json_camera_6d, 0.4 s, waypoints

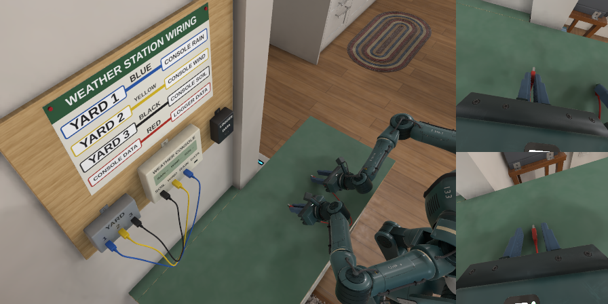R 368 100 1531, -60 -7 80, 67 -59 45, 38. L 252 214 1411, -56 6 83, 64 -60 48, 8. Base. Camera 1304, -1 -62 -79
{"right": {"position": [0.368, 0.100, 1.531], "rotation": [-0.435, -0.806, -0.402, 0.671, -0.588, 0.451], "gripper": 0.038}, "left": {"position": [0.252, 0.214, 1.411], "rotation": [-0.522, -0.798, -0.301, 0.641, -0.600, 0.478], "gripper": 0.008}, "base": [0.000, 0.000, 0.000]}

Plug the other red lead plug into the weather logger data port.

{"right": {"position": [0.369, 0.112, 1.549], "rotation": [-0.425, -0.813, -0.397, 0.689, -0.575, 0.441], "gripper": 0.038}, "left": {"position": [0.252, 0.214, 1.411], "rotation": [-0.522, -0.798, -0.301, 0.642, -0.600, 0.478], "gripper": 0.000}, "base": [0.000, 0.000, 0.000]}
